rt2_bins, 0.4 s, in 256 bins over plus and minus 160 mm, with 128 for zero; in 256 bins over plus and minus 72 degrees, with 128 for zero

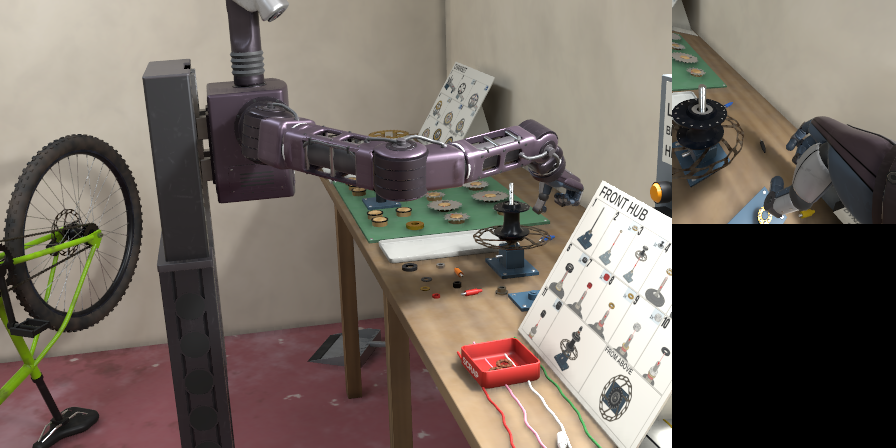R 594 -235 169, -6 27 -96, 92 38 5, 24, tips 13 14 90, 13 64 91, 5 37 62, -8 34 56, -18 33 50. Base. Camera -22 -1746 673, 12 94 -30, 99 -15 -6

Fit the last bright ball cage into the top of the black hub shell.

0 133 108 71 133 133 106 180 128 126 129 127 130 129 128 128 129 128 128 129 128 128 129 128 128 128
